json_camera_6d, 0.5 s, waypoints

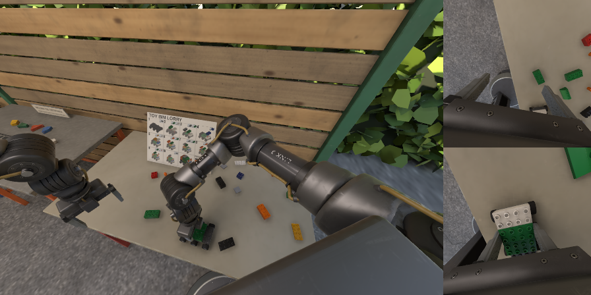R -115 335 607, 0 72 70, 26 -67 69, 62. L -419 223 520, 0 72 69, 63 -54 56, 110. Base. Camera 712, 0 -72 -69
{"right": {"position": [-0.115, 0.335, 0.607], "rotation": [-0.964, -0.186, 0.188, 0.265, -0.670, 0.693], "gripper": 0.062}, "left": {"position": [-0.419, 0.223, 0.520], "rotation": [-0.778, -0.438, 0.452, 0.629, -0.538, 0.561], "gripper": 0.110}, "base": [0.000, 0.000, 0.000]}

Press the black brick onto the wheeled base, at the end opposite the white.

{"right": {"position": [-0.114, 0.336, 0.607], "rotation": [-0.967, -0.178, 0.184, 0.256, -0.674, 0.693], "gripper": 0.077}, "left": {"position": [-0.419, 0.222, 0.521], "rotation": [-0.778, -0.437, 0.452, 0.629, -0.538, 0.562], "gripper": 0.110}, "base": [0.000, 0.000, 0.000]}
